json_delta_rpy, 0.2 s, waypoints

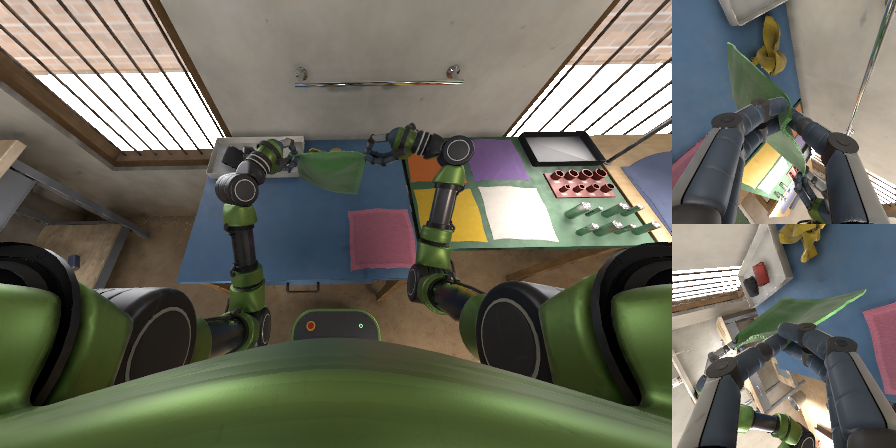R 603 -109 1057, 31 71 -64, -26 -58 -77, 0, tips 0 -5 143, 12 3 144, -12 7 145. L 597 122 1058, 68 -35 -65, 57 -29 76, 0, tips 0 7 146, 12 -4 146, -12 -6 147. Base. Head 0 63. Camera 101 -13 1575, 45 1 -89, 0 -100 -1

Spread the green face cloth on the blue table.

{"right": {"position": {"x": -2.8, "y": 8.3, "z": 2.5}, "rotation": {"roll": -0.5, "pitch": -0.2, "yaw": 0.0}, "thumb": {"thumb_x": 0.0, "thumb_y": 6.3, "thumb_z": -3.1}, "index": {"index_x": 0.0, "index_y": -3.8, "index_z": -1.7}, "middle": {"middle_x": 0.0, "middle_y": -7.8, "middle_z": -3.1}}, "left": {"position": {"x": -2.8, "y": 8.3, "z": 0.7}, "rotation": {"roll": -0.5, "pitch": -0.2, "yaw": 0.0}, "thumb": {"thumb_x": 0.0, "thumb_y": -15.4, "thumb_z": -8.0}, "index": {"index_x": 0.0, "index_y": 9.5, "index_z": -4.8}, "middle": {"middle_x": 0.0, "middle_y": 12.4, "middle_z": -5.2}}, "base": {"forward": -16.8, "left": 44.5, "turn_left": 0.4}, "head": {"pan": 0.1, "tilt": 0.0}}
